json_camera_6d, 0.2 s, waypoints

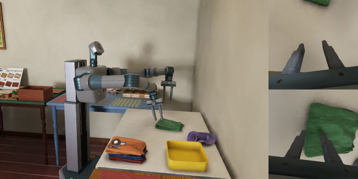R 200 237 1838, 23 96 15, 92 -17 -35, 43. L 298 89 2024, -5 99 9, -100 -5 -8, 50. Base. Camera 1472, 2 -97 -22
{"right": {"position": [0.200, 0.237, 1.838], "rotation": [0.315, -0.218, 0.924, 0.920, -0.166, -0.354], "gripper": 0.043}, "left": {"position": [0.298, 0.089, 2.024], "rotation": [0.077, 0.092, -0.993, -0.996, -0.047, -0.081], "gripper": 0.050}, "base": [0.000, 0.000, 0.000]}

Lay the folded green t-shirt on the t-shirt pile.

{"right": {"position": [0.198, 0.258, 1.842], "rotation": [0.315, -0.219, 0.924, 0.920, -0.167, -0.353], "gripper": 0.043}, "left": {"position": [0.298, 0.089, 2.024], "rotation": [0.076, 0.094, -0.993, -0.996, -0.046, -0.081], "gripper": 0.050}, "base": [0.000, 0.000, 0.000]}
